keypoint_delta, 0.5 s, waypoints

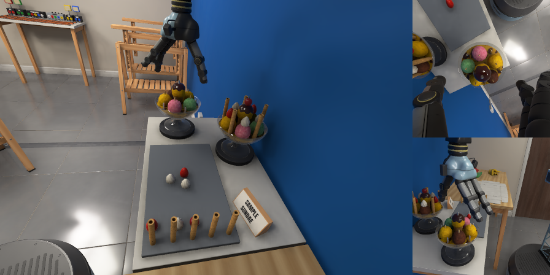R -67 215 671, 1 100 0, -94 1 35, 152, tips 0 -91 176, 30 123 159, 0 90 178, -30 125 157. Camera 462, 7 59 81, 99 -12 0

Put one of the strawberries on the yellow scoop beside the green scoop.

R511536442476500509526499491t500516500i500502498m500480500r500500500
